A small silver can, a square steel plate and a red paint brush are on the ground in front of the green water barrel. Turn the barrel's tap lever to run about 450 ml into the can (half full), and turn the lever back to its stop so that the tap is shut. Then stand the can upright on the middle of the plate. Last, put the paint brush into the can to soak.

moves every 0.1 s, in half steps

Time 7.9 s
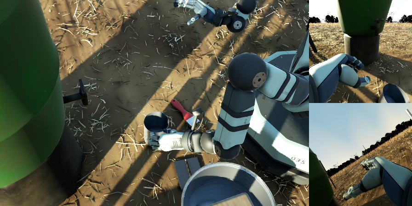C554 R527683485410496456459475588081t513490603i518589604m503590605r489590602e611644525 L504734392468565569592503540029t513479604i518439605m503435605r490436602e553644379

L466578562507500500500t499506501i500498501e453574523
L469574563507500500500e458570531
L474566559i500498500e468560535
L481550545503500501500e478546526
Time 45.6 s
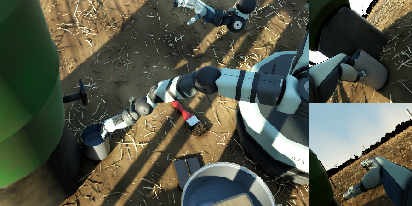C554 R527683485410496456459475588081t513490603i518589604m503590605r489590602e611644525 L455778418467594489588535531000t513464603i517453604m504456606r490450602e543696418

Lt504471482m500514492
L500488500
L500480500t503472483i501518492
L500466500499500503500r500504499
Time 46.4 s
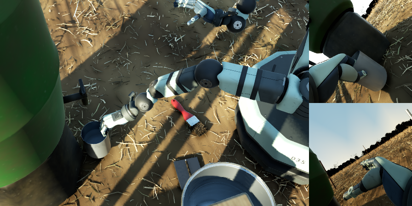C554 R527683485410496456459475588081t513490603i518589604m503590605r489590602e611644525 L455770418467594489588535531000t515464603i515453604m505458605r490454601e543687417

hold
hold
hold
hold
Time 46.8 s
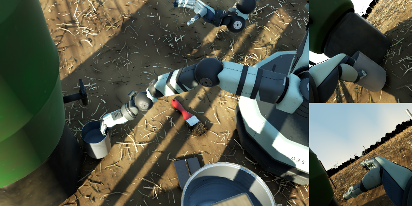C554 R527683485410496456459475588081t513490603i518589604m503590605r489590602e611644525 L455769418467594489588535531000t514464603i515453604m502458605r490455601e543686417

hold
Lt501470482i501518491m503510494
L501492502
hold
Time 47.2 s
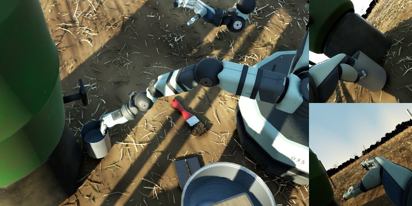C554 R527683485410496456459475588081t513490603i518589604m503590605r489590602e611644525 L455769418467594489588535531000t514465604i518453605m501458605r489454601e543686417

L500492500498500504500i498517492
hold
L500494500i497515492
L509494499498498501500
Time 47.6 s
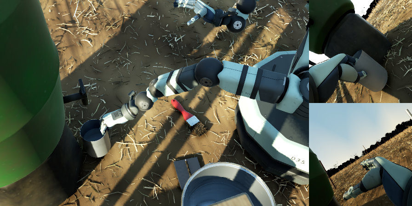C554 R527683485410496456459475588081t513490603i518589604m503590605r489590602e611644525 L454769418466593488588536530000t514466604i521454604m501458605r489453602e543686418

L521494496498496501500t501468481i495513493m503511493
L538494493499492503500i494510495r501505498
L555494489499488503500i495512495
L571494486498484501500i499516493
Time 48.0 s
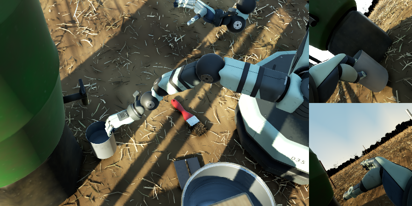C554 R527683485410496456459475588081t513490603i518589604m503590605r489590602e611644525 L462769416466593486586536535000t512465604i518453604m504457605r490452602e543682419

L584494482498480501500
L590494481499478503500
L593494482499480503500
L591496480498480501500
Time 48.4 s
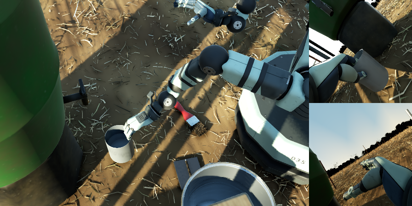C554 R527683485410495456459475588081t513490603i518589604m503590605r489590602e611644525 L480769412468593482580536547000t512466604i520454605m504457605r490451603e545675421

L591496480498478501500
L593496479498478501500e510494520
L593496479498478501500e511496521
L590496478498478501500t504469482e511498521
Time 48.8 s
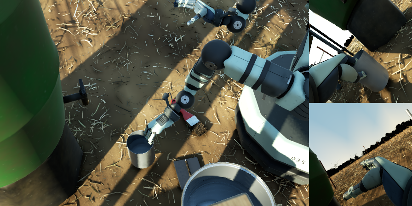C554 R527683485410495456459475588081t513490603i518589604m503590605r489590602e611644525 L499769407472593478572536559000t512466604i520454605m504457605r490451603e547673424

L593496479498478501500e519496533
L591496480498478501500e522496538
L590496478498478501500e525498543
L592496477498478501500e525502539
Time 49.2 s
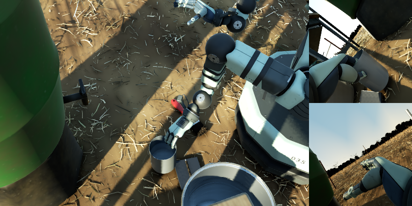C554 R527683485410496456459475588081t513490603i518589604m503590605r489590602e611644525 L519769403476593474562536570000t512466604i520454605m504457605r490451603e551672430

L589496476498480501500e517506527
L581498479498480501500e507508515
L570496484498482501500t505469481r500506497e508506516
L555498486497486499500e518508524
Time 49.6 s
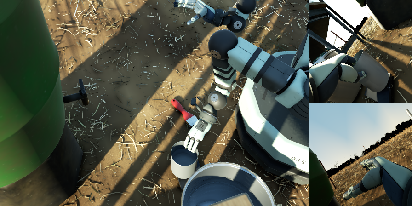C554 R527683485410496456459475588081t513490603i518589604m503590605r489590602e611643524 L536769398479593471552536578000t513466604i520454605m504457605r490452602e553673435

L541496490497492499500e517500523
L523494495498494501500e511498514
L511494498e508500509
Le502500503
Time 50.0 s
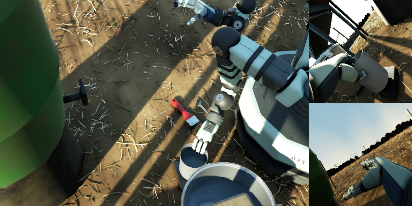C554 R527683485410495456459475588081t513490603i518589604m503590605r489590602e611644525 L541769397481593470548536580000t513466604i520454605m504458605r489452602e556673438

L500496500
hold
L500496500497500499500i496516491r501504498
hold
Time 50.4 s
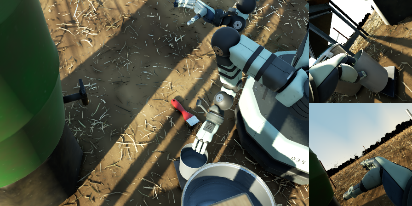C554 R527683485410495456459475588081t513490603i518589604m503590605r489590602e611644524 L542769397481593469548536580000t513466604i520454604m504458605r489452602e556673438

hold
L496506498
L491514496
L493518497
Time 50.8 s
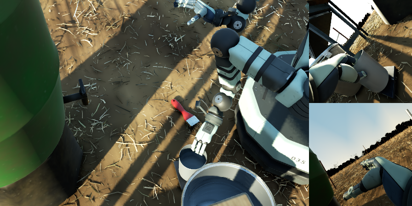C554 R527683485410496456459475588081t513490603i518589604m503590605r489590602e611644524 L541771396482593469548536580000t513466604i520454604m504457605r490452602e555675437

L497514499
L500508500
hold
hold
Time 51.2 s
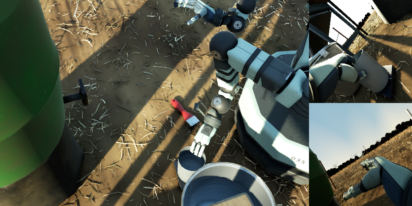C554 R527683485410495456459475588081t513490603i518589604m503590605r489590602e611644524 L540774396481593469548536580000t513465604i520454604m504457605r490452602e555678438

hold
hold
hold
L500498500
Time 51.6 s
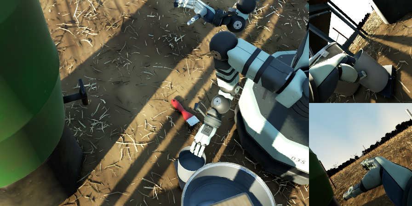C554 R527683485410495456459475588081t513490603i518589604m503590605r489590602e611644524 L540774396481593469548536580000t513465604i520454604m504457605r490452602e555678438

hold
Lt505469482i496517492m500512493
hold
hold
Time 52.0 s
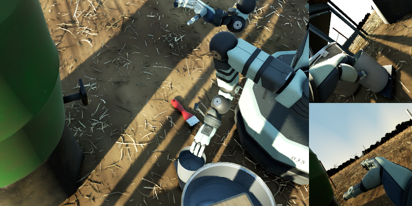C554 R527683485410495456459475588081t513490603i518589604m503590605r489590602e611644524 L540774396481593469548536580000t513465604i520454604m505457605r490452602e555678438

L500500500500500500500t502483493i497509496m499506497r500502499
Lt499500500i500500499m499500500r500499500
Li501499500m500499500
Lt500500499i501499500
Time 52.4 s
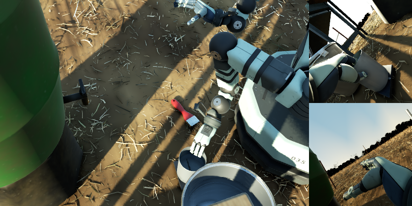C554 R527683485410495456459475588081t513490603i518589604m503590605r489590602e611644524 L540774396481593469548536580001t513468605i520452604m504457606r490451602e555678438

Lt500499499m500499499r500498500
Lt500499499i500499500m500498500r500498500
Lt500503500i501495500m500495500r500495500
Lt500508500i500491500m500489500r500492500
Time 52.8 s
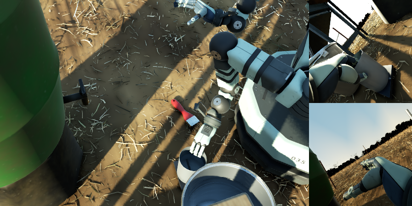C554 R527683485410495456459475588081t513490603i518589604m503590605r489590602e611644524 L540774396481593469548536580005t513470604i520451605m505454605r490449602e555678438

Lt500510500i499491501m499490500
Lt499506500i498495501r500497500
Li498499500
Li498501500r500501500
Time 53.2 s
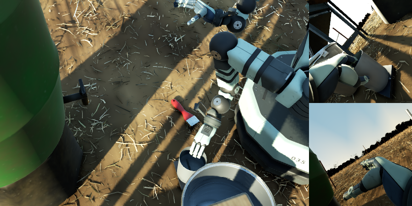C554 R527683485410495456459475588081t513490603i518589604m503590605r489590602e611644524 L540774396481593469548536580021t512478604i519443605m504445605r490443602e555678438

L500490500t500503500i499498500m500496500r500497500
L500472500t500507500i499494500m500493500r500493500
L503452501t500510500i500490500m500490500r500490500
L503436501t500510500i500491500m500490500r500491500
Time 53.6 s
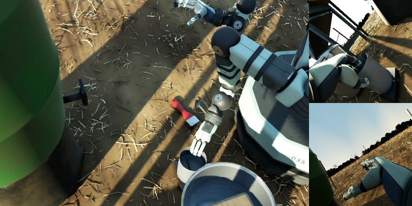C554 R527683485410495456459475588081t513490603i518589604m503590605r489590602e611644524 L540767396481593469548536580036t512485604i518436605m504437605r490436602e555673437

L500436500
L500448500m500497500
L500466500
hold
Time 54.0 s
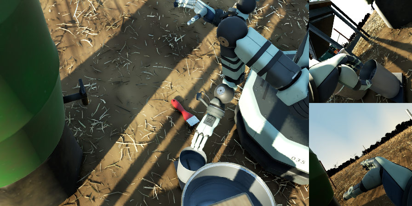C554 R527683485410495456459475588081t513490603i518589604m503590605r489590602e611644524 L540758396481593469548536580045t512490604i518432605m504432605r490432602e558661435

hold
hold
R502496499
R502490499e500494500 Le499502503
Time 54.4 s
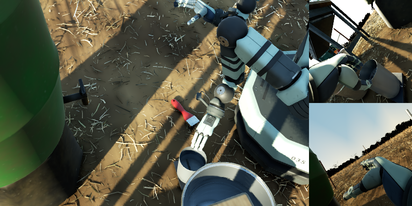C554 R527682485410495456459475588081t513490603i518589604m503590605r489590602e611644525 L540758396481593469548536580045t512490604i518432605m504432605r490432602e558661435

R502482499e500484500 L500500500e496502505
R502474499e499474498 Le493504507
R500468500e498468497 Le494504509
R500464500e498462497 Le494504509
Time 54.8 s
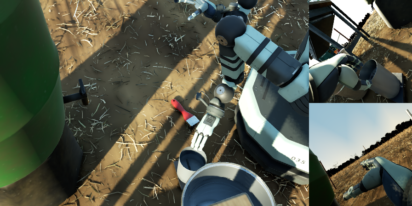C554 R527677486410495456459475588081t513490603i518589604m503590605r489590602e611639525 L540758396481593469548536580045t512490604i518432605m504432605r490432602e557661436

R502460499e498460497 Le494504509
R502460499e499460498 Le493504507
R502462499e499462498 Le494502506
R500466500e499468498 Le496502505
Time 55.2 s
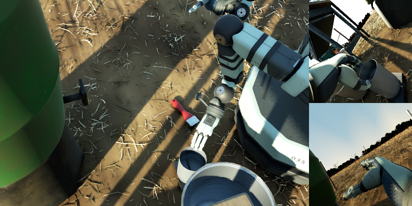C554 R527669486410495456459475588081t513490603i518589604m503590605r489590602e611631525 L540758396481593469548536580045t512490604i518432605m504432605r490432602e555662438

R500472500e499472498 L501498497e498500504
R502478499e499480498 Le499500503
R502488499e499488498 L500498500
hold
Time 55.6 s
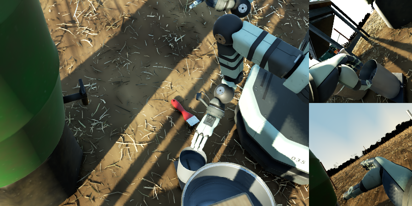C554 R527665485410495456459475588081t513490603i518589604m503590605r489590602e611626525 L540758396481593469548536580045t512490604i518432605m504432605r490432602e555662438

hold
hold
L493488511502504499500
L484476527502508496500
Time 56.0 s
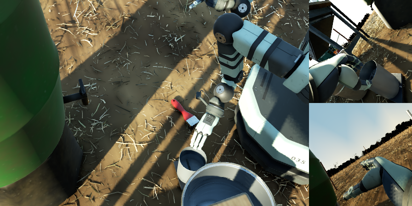C554 R527665485410495456459475588081t513490603i518589604m503590605r489590602e611626525 L539756398482594470550535579045t512490604i518432605m504432605r490432602e555661438

L467470549506512494500
L456470568508516490500
L451472583510520486500
L452476592510522486500
